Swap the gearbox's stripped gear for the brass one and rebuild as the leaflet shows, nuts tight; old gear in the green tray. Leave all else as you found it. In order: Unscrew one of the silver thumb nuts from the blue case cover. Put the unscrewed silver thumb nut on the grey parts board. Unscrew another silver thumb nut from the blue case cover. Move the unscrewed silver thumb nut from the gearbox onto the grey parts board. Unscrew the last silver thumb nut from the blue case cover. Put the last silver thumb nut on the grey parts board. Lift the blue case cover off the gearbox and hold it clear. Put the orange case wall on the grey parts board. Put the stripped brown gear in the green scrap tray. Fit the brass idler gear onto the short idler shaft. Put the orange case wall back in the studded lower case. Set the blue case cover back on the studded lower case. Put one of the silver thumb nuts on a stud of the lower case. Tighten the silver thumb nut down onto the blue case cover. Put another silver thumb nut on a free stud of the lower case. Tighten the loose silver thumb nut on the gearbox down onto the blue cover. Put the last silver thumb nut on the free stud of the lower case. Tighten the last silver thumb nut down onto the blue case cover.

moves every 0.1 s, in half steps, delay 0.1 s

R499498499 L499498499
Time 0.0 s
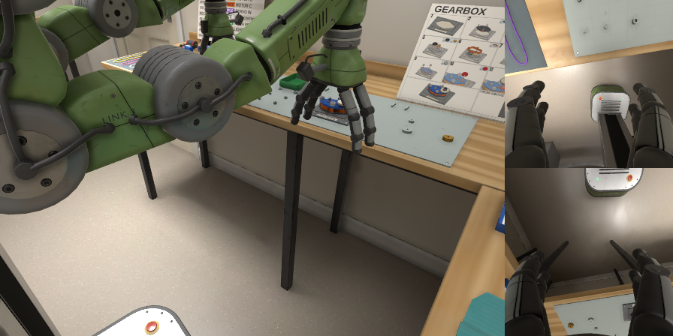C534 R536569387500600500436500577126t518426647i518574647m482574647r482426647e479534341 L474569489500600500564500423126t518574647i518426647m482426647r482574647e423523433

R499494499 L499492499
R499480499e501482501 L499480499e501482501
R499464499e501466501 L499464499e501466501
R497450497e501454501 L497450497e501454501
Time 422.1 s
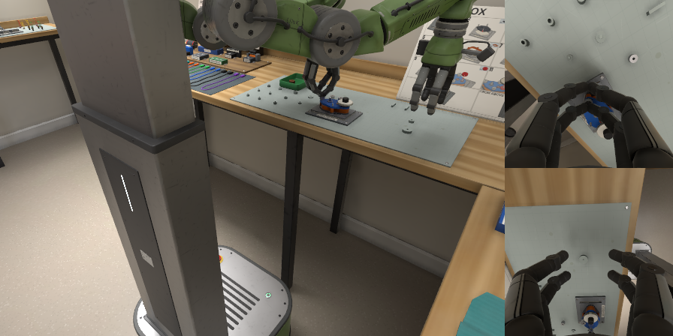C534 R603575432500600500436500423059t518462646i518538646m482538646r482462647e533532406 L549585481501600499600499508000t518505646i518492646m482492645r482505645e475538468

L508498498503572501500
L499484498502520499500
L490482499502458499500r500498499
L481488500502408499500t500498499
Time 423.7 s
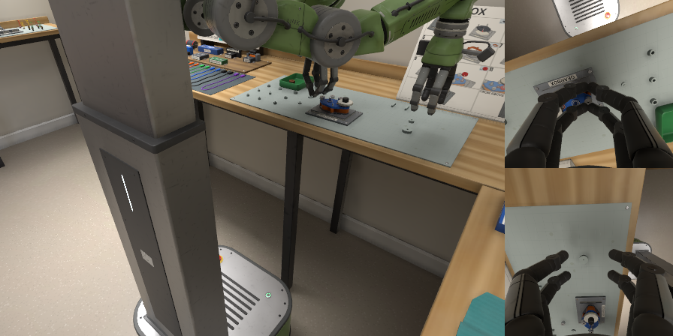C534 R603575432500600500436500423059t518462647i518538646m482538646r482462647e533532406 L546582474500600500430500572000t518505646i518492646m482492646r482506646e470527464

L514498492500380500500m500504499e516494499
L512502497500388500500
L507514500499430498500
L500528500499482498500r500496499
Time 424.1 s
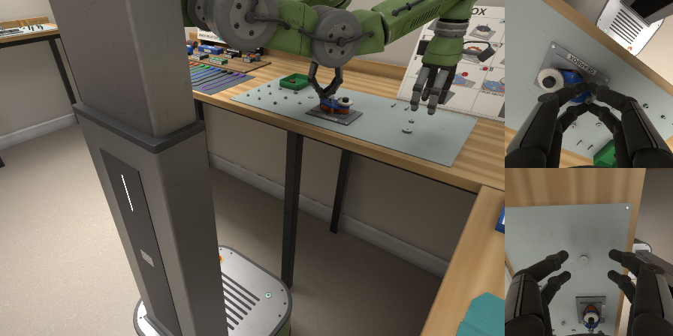C534 R603575432500600500436500423059t518462647i518538646m482538646r482462647e533532406 L549583472500600500400500498000t518505646i518492646m482493646r482506646e473525464

L490522499500544500500
L480518498500594500500m500502499
L479516504498618501500r500496499
L479516508499622503500
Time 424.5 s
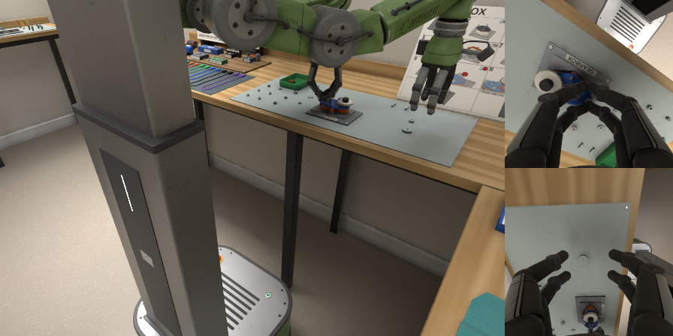C534 R603575432500600500436500423059t518462647i518538646m482538646r482462647e533532406 L548585472501600501407501537000t518505646i518492646m482493645r482506645e470529464

L481516512499624503500
L483516515499624503500t500497499
L487516517499624503500
L490516518499622503500
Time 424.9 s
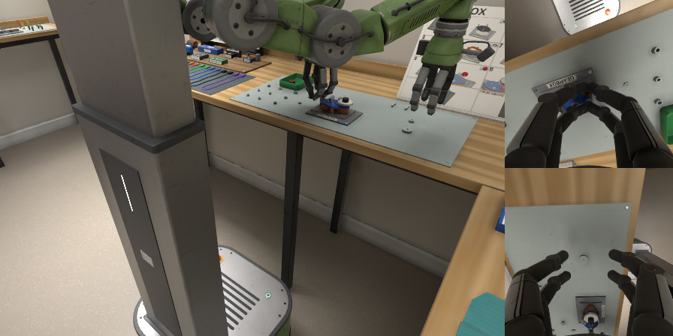C534 R603575432500600500436500423059t518462647i518538646m482538646r482462647e533532406 L545585475501600501460500592000t518505646i518492646m482493645r482506645e468532465

L495516519500622504500
L500514519500624504500m500502500
L503514517500622504500t500498499
L505514516502622503500r500498500
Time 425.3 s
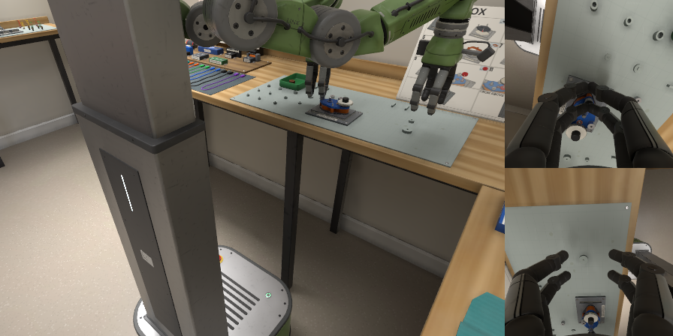C534 R603575432500600500436500423059t518462647i518538646m482538646r482462647e533532406 L546585479501600500556500583000t518505646i518492646m482493645r482505645e471536467

L508514514502622503500
L511514510502624503500m500502500
L513514506503622501500r500499500
L513512502503614501500
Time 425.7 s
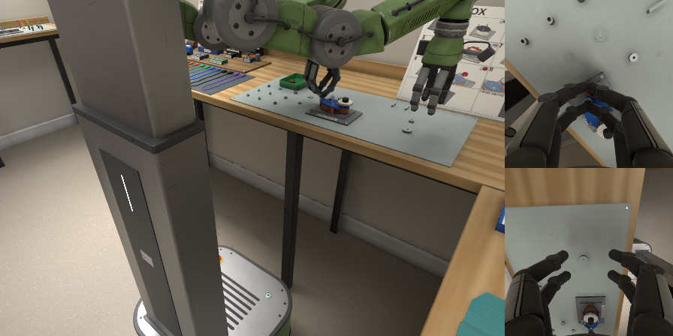C534 R603575432500600500436500423059t518462646i518538646m482538646r482462647e533532406 L549585481501600499600500509000t518505646i518492646m482493644r482505644e475539468

L504498500501574502500m500502500
L497484499501530502500m500501500
L496482498
L495488491m500502499
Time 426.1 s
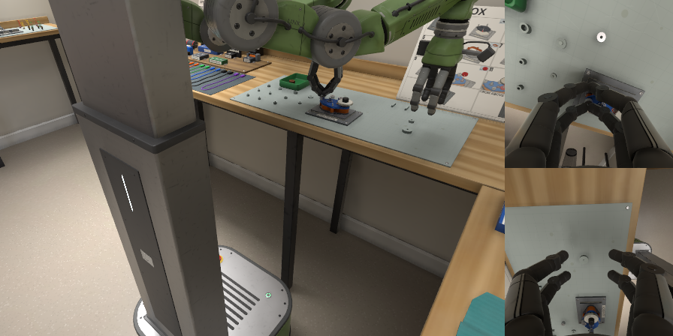C534 R604575432500600500436500423059t518462647i518538646m482538646r482462647e533532406 L551583481500600499594500466000t518505646i518492646m482492645r482506645e477538468

hold
hold
hold
L498500501m500503499
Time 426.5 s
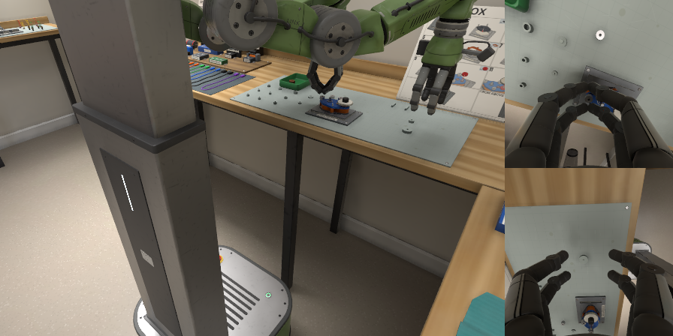C534 R603575432500600500436500423059t518462646i518538646m482538646r482462647e533532406 L550582480500600500594500466000t518505646i518492646m482492645r482506645e476538468

Lr500497499
hold
L492498502500474500500
L486498504500428500500
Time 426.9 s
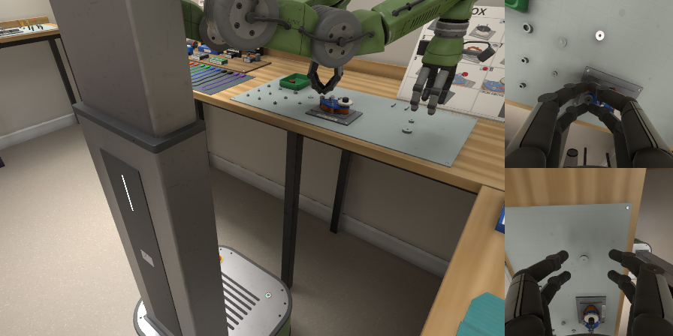C534 R603575432500600500436500423059t518462646i518538646m482538646r482462647e533532406 L550583480500600500595500468000t518505646i518492646m482492645r482506645e476538468

L483500503502396499500
L481500500500386500500
L481498495500384500500
L483498492500384500500e483494496
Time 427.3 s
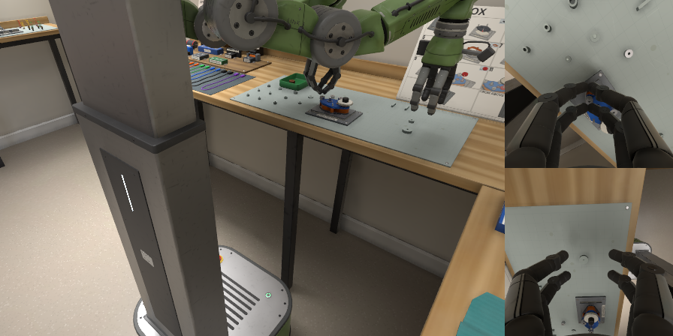C534 R603575432500600500436500423059t518462647i518538646m482538646r482462647e533532406 L547582481500600500591500541000t518505646i518492646m482492645r482506645e472535467

L488510491500410500500r500497499e488502496
L492530495500454500500
L499532503500512500500
L502522508500570500500m500504500
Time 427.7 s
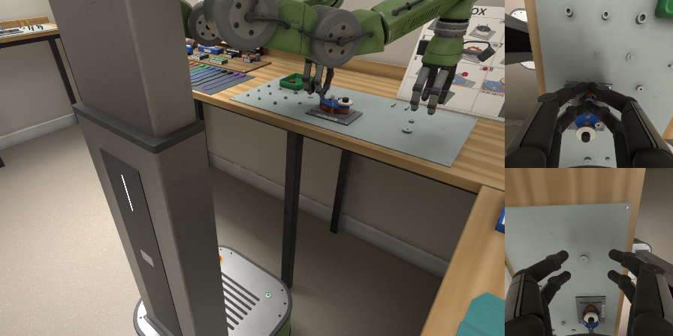C534 R603575432500600500436500423059t518462647i518538646m482538646r482462647e533532406 L546585479501600500560499580000t518505646i518492646m482492644r482505644e470536467

L508520509501606502500m500504500
L511520510502618503500
L514520508502620503500m500503500
L514520503502620503500r500499500
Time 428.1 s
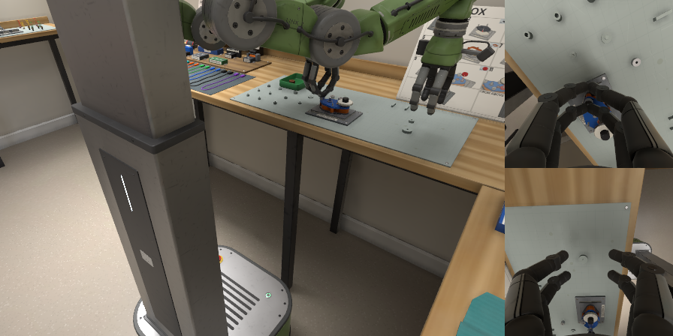C534 R603575432500600500436500423059t518462647i518538646m482538646r482462647e533532406 L548585481501600499598499518000t518505646i518492646m482493644r482504644e474538468

L509508499504594502500m500502501
L503490501503548501500r500500501
L497480499
L495484496
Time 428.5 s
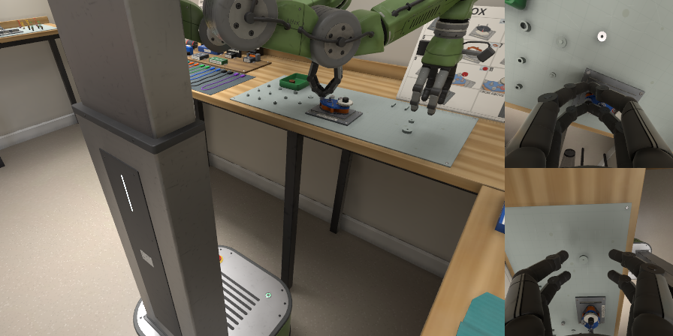C534 R604575432500600500436500423059t518462646i518538646m482538646r482462647e533532406 L551584481500600499594500466000t518505646i518492646m482492645r482506645e476538468

L493492493m500502499
Lr500497499
hold
Lm500503499
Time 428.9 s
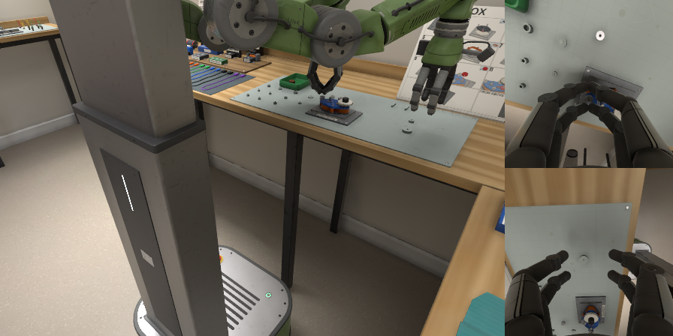C534 R603575432500600500436500423059t518462647i518538646m482538646r482462647e533532406 L550583480500600500594500466000t518505646i518492646m482493645r482506645e476538467

hold
hold
L492498502500458500500
L486498504500416500500r500497499
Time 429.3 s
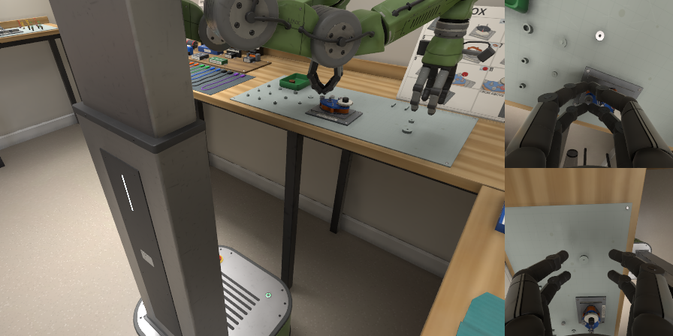C534 R603575432500600500436500423059t518462647i518538646m482538646r482462647e533532406 L550583480500600500594500466000t518505646i518492646m482493645r482506645e476538467

L483500503500400500500
L482500502500400500500
L483498496500400500500
L486502492500406500500
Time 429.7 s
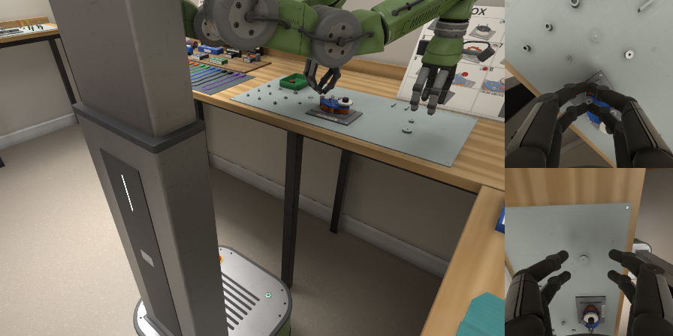C534 R603575432500600500436500423059t518462647i518538646m482538646r482462647e533532406 L547583481500600500591500541000t518505646i518492646m482493645r482506646e472534467

L490520495500442500500
L494534499500486500500
L502526503500538500500
L504522507501580502500
